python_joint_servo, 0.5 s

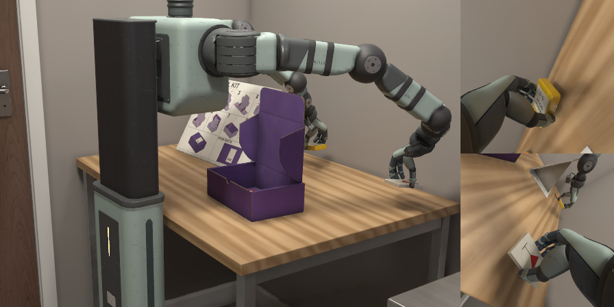R joints 91 30 -3 44 -57 -41 -71, 560 -324 830, 8 0 -100, 18 98 2, 53, tips 13 5 105, 17 71 105, 4 71 106, -10 64 102. L joints 98 -8 29 62 41 10 -21, 642 101 833, 5 35 -94, -99 11 -2, 49, tips 13 -9 105, 18 -70 105, 3 -71 105, -11 -65 102. Torso joints 757. Base. Camera -768 -1279 1307, 59 77 -25, 79 -61 1
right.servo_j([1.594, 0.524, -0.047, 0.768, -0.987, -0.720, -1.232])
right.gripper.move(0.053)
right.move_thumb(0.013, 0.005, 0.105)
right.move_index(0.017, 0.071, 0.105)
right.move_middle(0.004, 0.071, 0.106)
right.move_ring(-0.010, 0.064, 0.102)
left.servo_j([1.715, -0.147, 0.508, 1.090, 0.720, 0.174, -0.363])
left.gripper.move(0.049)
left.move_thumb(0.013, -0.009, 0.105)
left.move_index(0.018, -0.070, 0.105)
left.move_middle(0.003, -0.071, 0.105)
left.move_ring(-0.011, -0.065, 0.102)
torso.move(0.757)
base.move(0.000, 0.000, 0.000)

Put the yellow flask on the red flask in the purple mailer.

right.servo_j([1.585, 0.523, -0.042, 0.761, -0.984, -0.718, -1.234])
right.gripper.move(0.038)
right.move_thumb(0.013, 0.020, 0.104)
right.move_index(0.018, 0.061, 0.105)
right.move_middle(0.004, 0.066, 0.105)
left.servo_j([1.917, 0.008, 0.613, 1.342, 0.632, 0.129, -0.457])
left.gripper.move(0.034)
left.move_thumb(0.014, -0.026, 0.103)
left.move_index(0.017, -0.060, 0.105)
left.move_middle(0.003, -0.063, 0.104)
left.move_ring(-0.011, -0.063, 0.102)
torso.move(0.760)
